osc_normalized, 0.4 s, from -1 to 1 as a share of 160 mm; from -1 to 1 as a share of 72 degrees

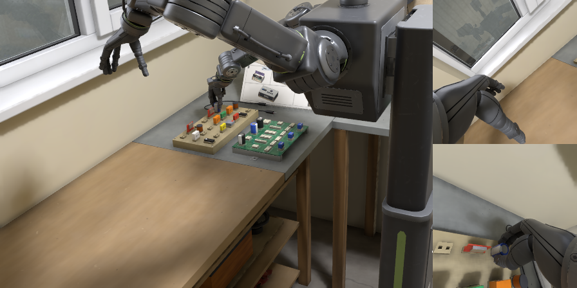R 664 -359 59, 0 1 -100, 86 -51 -1, 19, tips 13 21 105, 21 53 106, 5 53 106, -8 34 56, -18 33 50. L 503 266 416, 0 0 -100, -100 0 0, 81, tips 13 10 103, 18 -89 104, 3 -90 105, -11 -90 102, -24 -88 86. Base. Camera -308 1170 796, 49 -75 -44, -86 -51 -9

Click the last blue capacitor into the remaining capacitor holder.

[-0.005, -0.001, 0.007, 0.000, 0.000, 0.000, 0.94, 0.006, 0.067, -0.018, -0.002, -0.032, -0.008, 0.000, -0.038, -0.011, 0.000, -0.001, -0.016, 0.005, 0.006, -0.018, 0.000, 0.000, 0.000, 0.000, 0.000, 0.000, -1.00, 0.000, 0.000, 0.000, 0.000, 0.000, 0.000, 0.000, 0.000, 0.000, 0.000, 0.000, 0.000, 0.000, 0.000, 0.000, 0.000, 0.000, 0.000]
